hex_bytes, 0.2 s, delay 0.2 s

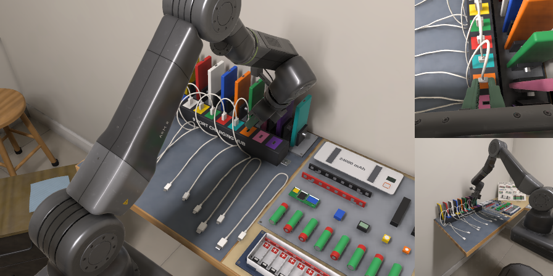R 113 746 881, -40 87 31, 61 0 79, 15. Base. Camera 836, -1 67 74, 100 2 0

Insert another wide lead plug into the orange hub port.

7E27FE828800800800FFF800800800
